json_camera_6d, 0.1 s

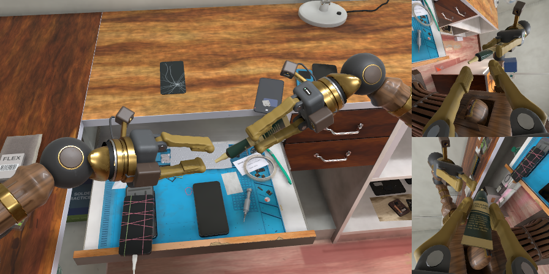R 94 1 644, -85 53 4, 34 48 81, 28. L -11 31 616, 88 -2 47, 30 -75 -59, 31. Camera 812, 0 -68 -73
{"right": {"position": [0.094, 0.001, 0.644], "rotation": [-0.403, -0.699, 0.591, 0.341, 0.485, 0.806], "gripper": 0.028}, "left": {"position": [-0.011, 0.031, 0.616], "rotation": [-0.371, -0.659, 0.655, 0.295, -0.752, -0.589], "gripper": 0.031}}

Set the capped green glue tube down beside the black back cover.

{"right": {"position": [0.083, 0.013, 0.654], "rotation": [-0.575, -0.817, 0.052, 0.118, -0.019, 0.993], "gripper": 0.025}, "left": {"position": [-0.019, 0.035, 0.619], "rotation": [-0.558, -0.246, 0.793, 0.254, -0.960, -0.119], "gripper": 0.035}}
